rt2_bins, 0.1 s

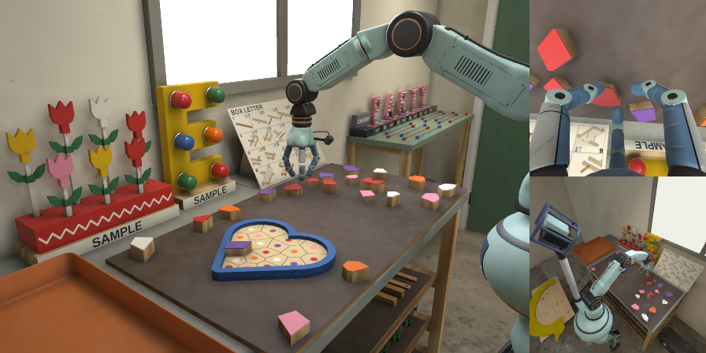R 625 5 94, -1 1 -100, 39 92 1, 42, tips 0 -29 147, 25 14 147, -25 14 147. Base. Camera -68 1015 481, 61 -73 -31, -77 -64 -2

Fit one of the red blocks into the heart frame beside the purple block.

0 133 107 125 128 128 121 180 128 128 128 128 128 128 128 128 128 128 128 128
